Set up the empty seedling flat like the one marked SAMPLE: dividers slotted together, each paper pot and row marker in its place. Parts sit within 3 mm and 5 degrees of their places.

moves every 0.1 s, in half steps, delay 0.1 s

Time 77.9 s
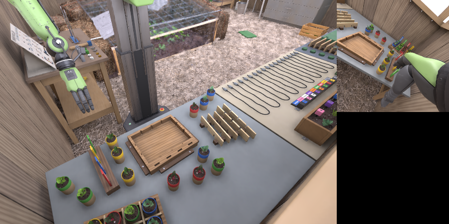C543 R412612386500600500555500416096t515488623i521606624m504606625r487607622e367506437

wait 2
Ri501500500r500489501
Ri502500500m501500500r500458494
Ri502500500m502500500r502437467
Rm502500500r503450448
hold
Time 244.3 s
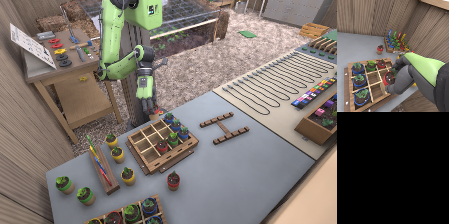C543 R480624385517599497479501402040t516519625i524574626m506574625r490543556e421613443

R469540470500518500500
R471536473500516500500
R480524482500510500500t500508499i499495499
R489512492
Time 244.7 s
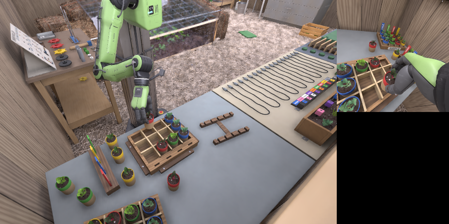C543 R474632379516599496468501405040t516519625i524574626m506574625r490543556e416611443

hold
hold
hold
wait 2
Rt499509498i500496499
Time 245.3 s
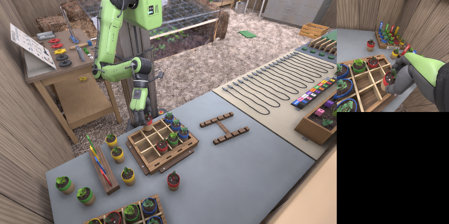C543 R473633379516599495467501405040t516519625i523574626m506574625r490543556e414611443

hold
hold
R500506500497500496500
R499514502496498495500
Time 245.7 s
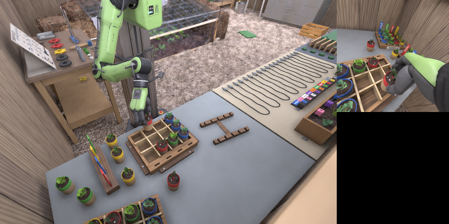C543 R473633378516599495467501405040t515519624i524574625m506574625r490543556e414611443

R499528502498494499500
R500538500500490500500
R502542501500490500500
R500540500500490500500
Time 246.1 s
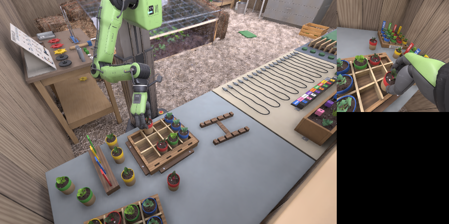C543 R473640378518598495472500404040t515519624i524574625m506574625r490543556e412611445

R500532500500492500500
R500524500500494500500
R500516500500496500500
R500512500
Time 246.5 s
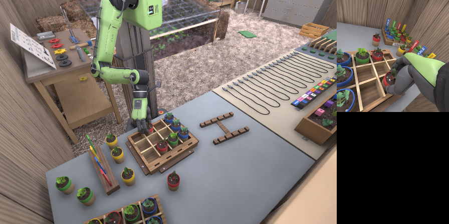C543 R473646378518598496478500402040t515519624i524574625m506574625r490543556e410612448

R502506501500498500500
hold
hold
hold
Rt500504500i500498500m500498500
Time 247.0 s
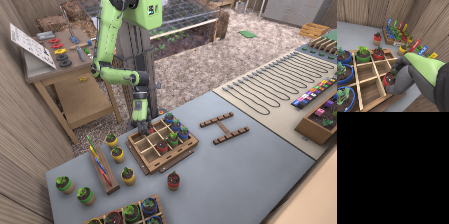C543 R473647379518598496479500402040t515519624i524574625m506574625r490543556e410612449

R500498500t501500500i500499500m500499500
Rt500499500i500502500m500501500
R500496500t500498500i500503500m500503500
R500492500500502500500t500497500i500504500m500504500
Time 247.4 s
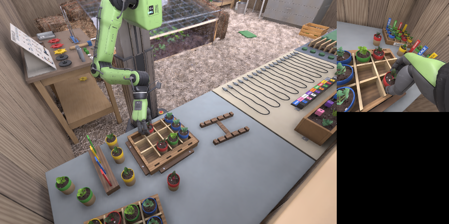C543 R473647379518598496479500402043t515517624i524575625m506575626r490543556e410612449

R500488500500504500500t500492500i500508500m500508500r500499502
R499480502500506500500t500489500i500511500m500512500r500499505
R501472503500506500500i500509500r500499505
R503460504501510498500r500499506
